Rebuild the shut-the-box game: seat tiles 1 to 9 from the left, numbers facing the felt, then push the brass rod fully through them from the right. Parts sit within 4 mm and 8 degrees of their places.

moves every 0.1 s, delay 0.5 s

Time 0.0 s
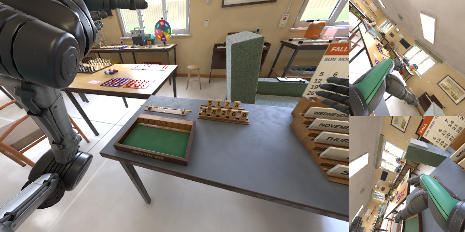C538 R586530302412483545543515589096t515488623i521606624m504606625r487607622l472604602e594596203 L476488331554492584584519448096t515512623i521394624m504394625r487393622l472396602e426569291 E511521

hold
B502504500
B507516500
B513531500
B518544501
R494499503 L493502504 B521551501
B521551501
B519545500
B514533500
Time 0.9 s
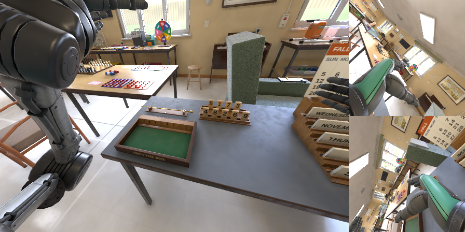C538 R586530302412483545543514589096t515488623i521606624m504606625r487607622l472604602e593596204 L476488331554492584583519448096t515512623i521394624m504394625r487393622l472396602e425569291 E511520

B508518500
hold
hold
hold
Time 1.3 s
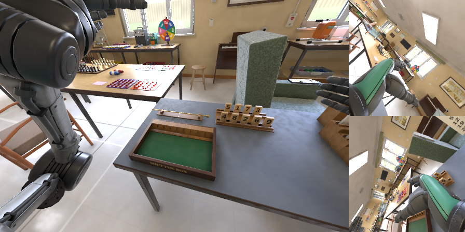C538 R586530302412483545543515589096t515488623i521606624m504606625r487607622l472604602e595596203 L476489331554492584584518448096t515512623i521394624m504394625r487393622l472396602e427569290 E511521

hold
hold
hold
hold
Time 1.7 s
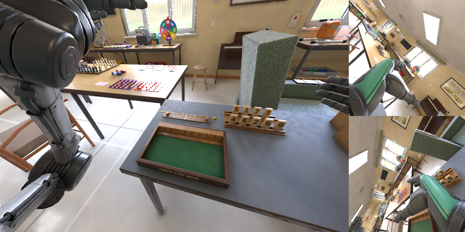C538 R586530302412483545543515589096t515488623i521606624m504606625r487607622l472604602e595596203 L476489331554492584584518448096t515512623i521394624m504394625r487393622l472396602e427569290 E511521

hold
hold
hold
E497502
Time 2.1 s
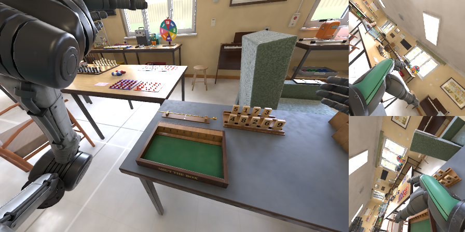C538 R586530302412483545543515589096t515488623i521606624m504606625r487607622l472604602e594596203 L476489331554492584584519448096t515512623i521394624m504394625r487393622l472396602e426569290 E511521

E481515
E457534
E438549
E438549
E457533
hold
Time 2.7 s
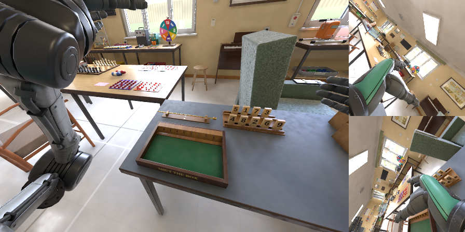C538 R586530302412483545543515589096t515488623i521606624m504606625r487607622l472604602e594596203 L476488331554492584584519448096t515512623i521394624m504394625r487393622l472396602e426569290 E511521

hold
hold
hold
hold
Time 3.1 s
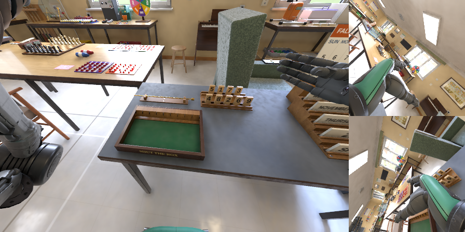C546 R573527316406483531528515595096t515488623i521606624m504606625r487607622l472604602e597593220 L460486327540492591591519462096t515512623i521394624m504394625r487393622l472396602e417566279 E502528

hold
hold
Ri499500500m500490500r500497501
Ri497500500m500466493r500476499l501488505
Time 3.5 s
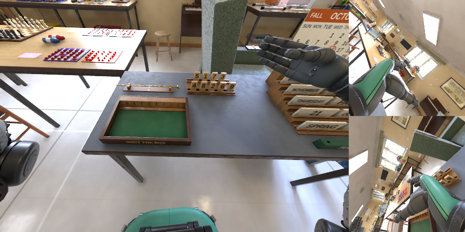C551 R563526325404483520518515597096t515488623i521606624m504606625r487607622l472604602e597591231 L449484323530492595594519472096t515512623i521394624m504394625r487393622l472396602e412564271 E495533

Ri495500500m501446471r501442481l504457504
Ri495500500m502452457r502441455l507438480
Rm501475463r502465451l505452456
Rr501491469l502480458
Rm501498493l500499477
Rm500500495l501500495
Rm500500496r501500498l501500498
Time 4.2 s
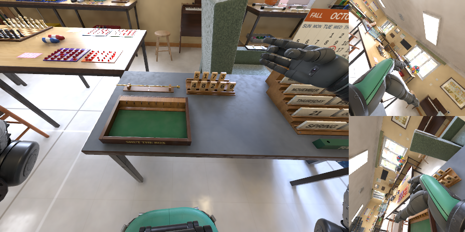C551 R563526325404483520518515597079t515488623i517605624m505558606r488560612l474572609e597591231 L449484323530492595594519472096t515512623i521394624m504394625r487393622l472396602e412564271 E495533

Rr501500498l501500498
Rr500500498l500501498
Rr500500498 Lt501500500i500499500
Rr500500498 Lt524485503i501491496m500495499r500499500
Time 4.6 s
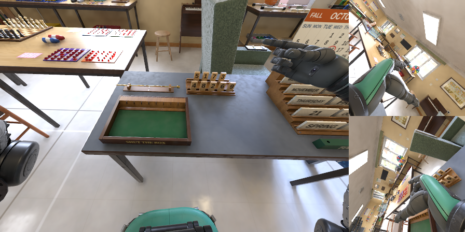C551 R563526325404483520518515597072t515488623i515605624m506543578r489540570l478539562e597591231 L449484323530492595594519472096t515512623i521394624m504394625r487393622l472396602e412564271 E495533

Lt552455494i502480490m500483497r499490497l499497498
Lt557427475i505465476m500470490r498479491l496495496
Lt527413457i505469475m500464481r496475486l491488490
Lt492429459i503484484m500473482r496475482l489482483
Lt479459476i501495494r497485487
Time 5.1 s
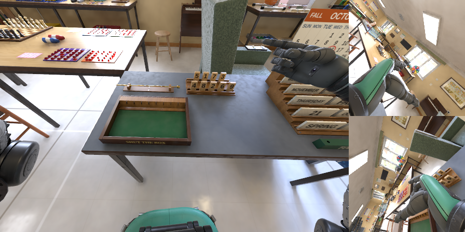C551 R563526325404483520518515597072t515488623i515605624m506543574r490540568l479539560e597591231 L449484323530492595594519472096t515512623i521394624m504394625r487393622l472396602e412564271 E495533

Lt485484491i500501500m501497497r499496496l497496495
Lt494499501i496512512m500513510r500503503l499498498
Lt494515509i491543528m499555521r501529517l501513510
Lt487530512i491575527m500594496r505578510l507549514
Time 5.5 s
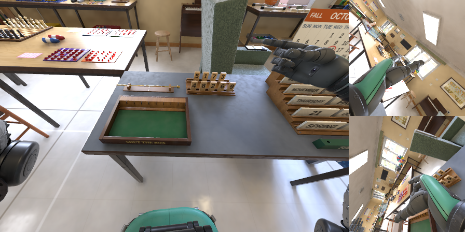C551 R563526325404483520518515597072t515488623i515605624m506543574r490540566l479539560e597591231 L449484323530492595594519472053t579426592i526359600m504357611r484368610l466389598e412564271 E495533

Lt475540505i496578512m502586462r507593471l515576490
Lt470539495i500550499m504546454r506564450l514562461
Lt479526492r503521459l514525457
Lt489513496i501508498m500503491l504504480
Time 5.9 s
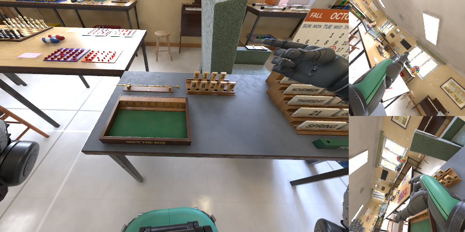C551 R563526325404483520518515597072t515488623i515605624m506543574r490540566l479539560e597591231 L449484323530492595594519472028t560400577i525361601m504353608r483360603l461381590e412564271 E495533

Lt496505498i500503499m500501495r500500494l501501494
Lt498502499r500499496l500500497
Lt498502499
Ri500498501 Li500499500
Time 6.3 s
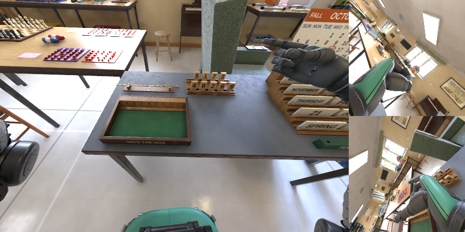C551 R563526325404483520518515597072t515488623i515605624m506543574r490540566l479539560e597591231 L449484323530492595594519472000t530446585i517448625m506455581r490460577l477460573e412564271 E495533

R500499500499500499500t500506502i500488502 L500499501500501501500
R499499501498500496500t500511501i500483501 L499497503500503504500t499500500i500498501
R498499502497500493500t500511501i500487500 L499495506500506507500
R496499503496499489500t500511500i500490500 L498494509500509510500
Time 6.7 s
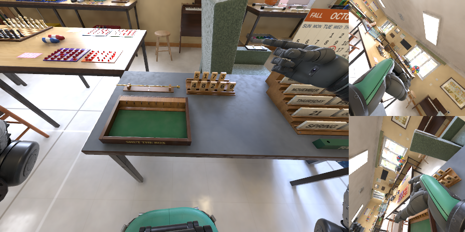C551 R563526325404483520518515597072t515488623i515605624m506543574r490540566l479539560e597591231 L449484323530492595594519472000t523455581i517453624m506457574r490460567l478462561e412564271 E495533

R496499505495499486500t500511500i500489500 L497495511500512512500
R495499507495499485500t500511500i500487500 L497496510499513513500
R495501509495499484500t500511500i500488500 L497499509499514514500e479500481
R496503512496498483500t500510500i500490500 L497503508498514513500e478500479
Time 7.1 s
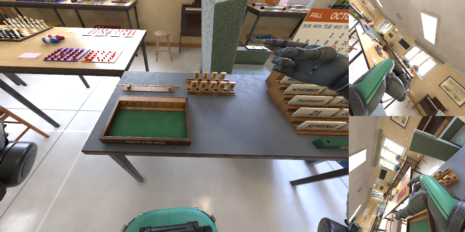C551 R562526325403487521519516597056t515496625i515590625m506543574r490540566l479539560e598590231 L449483324533493594593522470000t521456581i518453624m506457574r490460566l478461560e411564270 E495533

R496505516497497483500t500510500i500495500 L496508507497514513500e479501477
R495506519499497483500t500509500i500496500 L495511506497514512500e480500477
R495509522500497483500t500499500 L495516504496515511500e480500475
R495511525501496484500t500508498i501488497m500500498r500501498l500500499 L495521503494515511500e482500474
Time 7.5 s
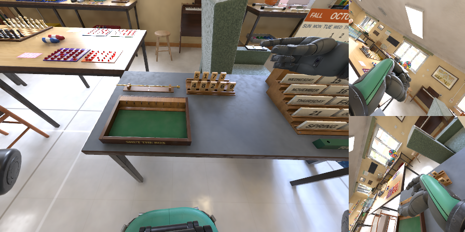C551 R560526327402507519520519596036t515509625i515577625m506543574r490540566l479539560e607583235 L449482328548501588581537455000t521456581i518452625m506457574r490460566l478461560e405565265 E495533

R495513528502495484500t500503500i500499500m500501500r500501500l501500500 L494525501493515510500e484500473
R495516531503495484500t500506499i500497499 L493529500492514509500
R494519534503495484500t501512498i501491498m500500498r500500498l500500498 L493535499490514508500
R492520537503495484500t500501500i500501500m500500501r500499500l499500500 L493538499489514508500
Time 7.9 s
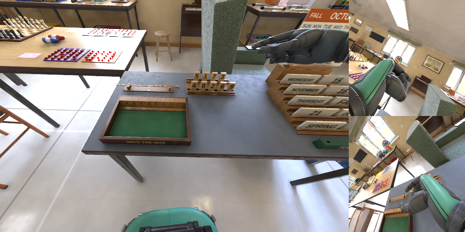C551 R559530334406531514520517596021t515521625i515569626m506543574r490540566l479539560e616570241 L448486330563514576563548439000t521456581i518452625m506457574r490460566l478461560e396565257 E495533

R490522539503495484500i499507501r500500501l500500501 L492540498489515508500
R489524541503495484500 L491541498489515507500
R487525542503495484500i499504501l501500500 L490543498489514507500
R486526542503496484500 L490544499489514507500
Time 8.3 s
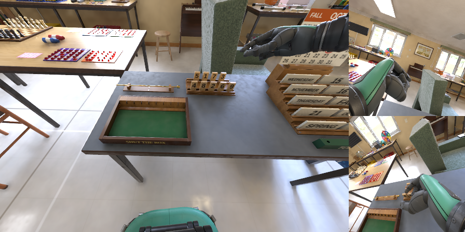C551 R557536344413549509517511598015t515525624i516565625m506544574r490541566l479539560e619559250 L446496331573528562545548425000t521456581i518452625m506457574r490460566l478461560e389566246 E495533

R485526542502496485500 L490544500488514507500
R484526542501497485500 L490543501488515506500
R484525540501497485500 L490543502489515506500
R484524536501498486500 L489543502489515507500
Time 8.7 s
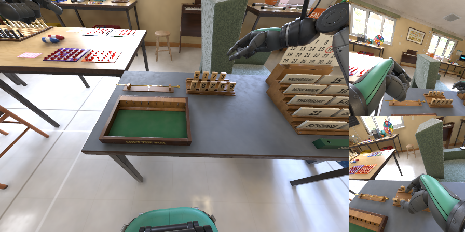C551 R554547362428569504510504599015t515526624i515568625m506544575r490540566l479539560e612557264 L442515329580546538521538410000t521456581i518452625m506457574r490460566l478461560e387567237 E495533

R486519529501499489500 L489542503490514507500
R489513520501500492500 L489540504491515507500
R493507511501500496500 L490539506491515507500
R496503505500500498500 L490537507491515507500
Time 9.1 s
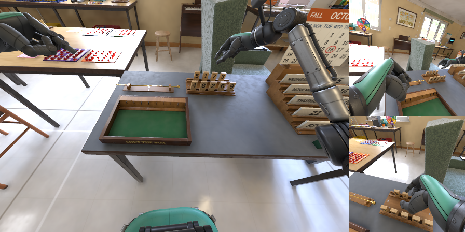C551 R549558379445583502504501600016t515526624i515568625m506544575r490540566l479539560e600555278 L438534328581557513499524403000t521456581i518452625m506457574r490460566l478461560e387569235 E495533

L490536508492515507500
L490535509492516507500
R500500499 L490532509493516506500
L491529509494515506500
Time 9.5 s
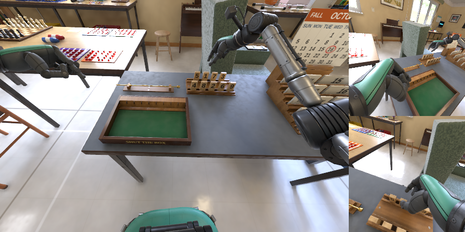C551 R546565389456590501503500600016t515526624i515568625m506544575r490540566l479539560e589551287 L434550329576564491479511403000t521456581i518452625m506457574r490460566l478461560e387568238 E495533

L493523508496512505500
L495516506497509504500
L498508503499505503500
L499503501
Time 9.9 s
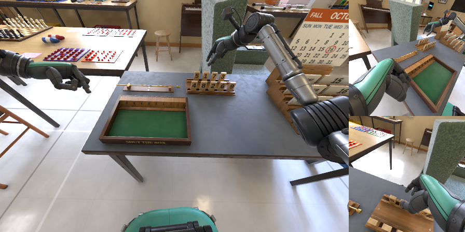C551 R545566390458591501503500600016t515526624i515568625m506544575r490540566l479539560e587550288 L429567331563569464455495411000t521456581i518452625m506457574r490460566l478461560e391565248 E495533

hold
L500499500500500500500
L500499500
hold
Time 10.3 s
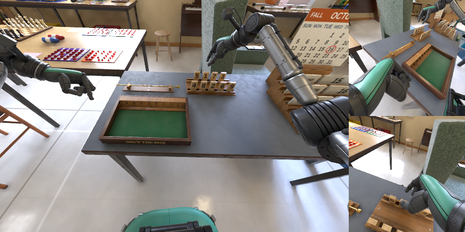C551 R545566390458591501503500600016t515526624i515568625m506544575r490540566l479539560e587550288 L426575334553569451442487419000t521456581i518452625m506457574r490460566l478461560e396562258 E495533

hold
R501505500
R502514500
R504525501500499500500
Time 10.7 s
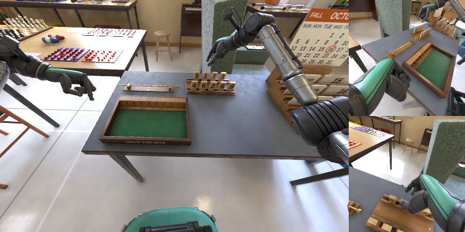C551 R545566390458591501503500600016t515526624i515568625m506544575r490540566l479539560e587550288 L426576334551570450441486420000t521456581i518452625m506457574r490460566l478461560e396562260 E495533

R504531502i500499500
R503531501t500504500i500495500
R501526500i500495500
R501516499t500504500i500494500
R500507499t500503500i501494500
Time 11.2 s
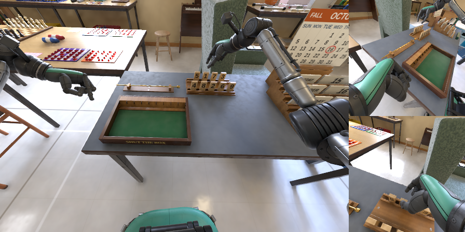C551 R546570390458591501502500600016t515526624i515568625m506544575r490540566l479539560e587551287 L426576334551570450441486420000t521456581i518452625m506457574r490460566l478461560e396561260 E495533

Rt500503500i501494500
Rt500503500i501494500
R500500500t499503500i500494500
Rt500504500
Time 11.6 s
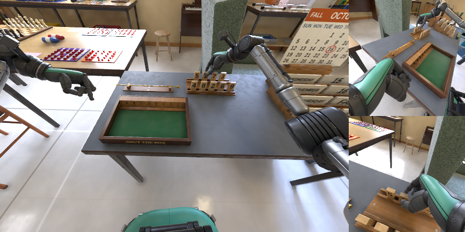C551 R547582390458591500502500600010t515529624i515564626m506544575r490540566l479539560e587556285 L426576334551570450441486420000t521456581i518452625m506457574r490460566l478461560e396561260 E495533

R500494500t500503499i500496498m500500499r500500499
R500485500t501507498i502492497m500500497r500500498l500500498
R500470500t501511496i502488495r500500497l500500497
R500456499m500500497r500500497
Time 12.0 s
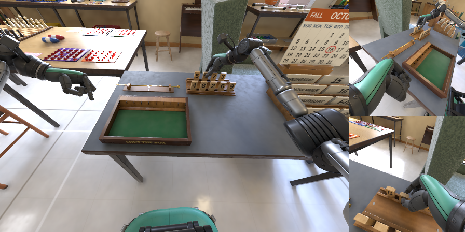C551 R547583390458591501502500600004t515532624i516557626m506544575r490540566l479539560e587557285 L426576334551570450441486420000t521456581i518452625m506457574r490460566l478461560e396561260 E495533

R490456494t501511497i502488496m500500497r500500497l501500497
R474469485498499500500m500500497r500500497
R460485478496499500500m500500497r500500497l501501498e497498502
R452494475495499500500m500500497r499500497l500500498
